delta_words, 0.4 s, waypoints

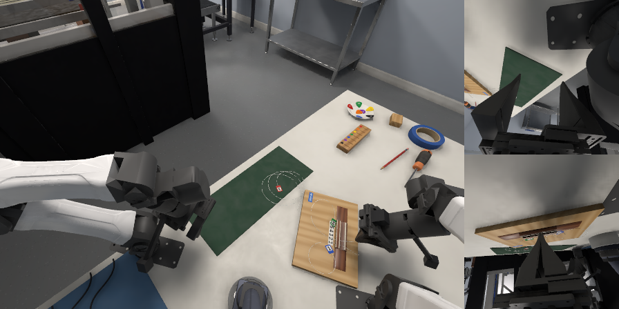R 337 599 213, -54 81 20, -34 0 -94, 0. L -120 563 233, 24 93 27, -84 6 54, 75. Camera 642, 0 76 65, 100 0 0

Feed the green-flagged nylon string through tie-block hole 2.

R right 5 up 1 away 1 L right 1 up 1 tipaway 0
